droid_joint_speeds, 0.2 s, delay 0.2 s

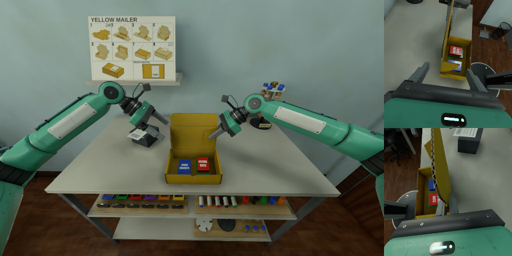R joints 88 47 -80 104 117 -62 -39, 578 -84 951, -1 71 -71, 100 1 0, 7. L joints 75 46 -54 106 109 -78 -30, 562 115 999, 1 -70 -71, -100 -1 0, 94. Torso joints 491. Base. Head 0 35. Camera 143 0 1299, 82 0 -58, 0 -100 0

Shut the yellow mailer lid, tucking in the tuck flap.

[0.01, 0.00, 0.00, 0.00, 0.00, 0.00, 0.01, 1.00, 0.76, -0.66, -0.37, -0.82, -0.25, -0.93, 0.04, 0.52, -0.002, 0.000, 0.000, 0.00, 0.00, 0.00]
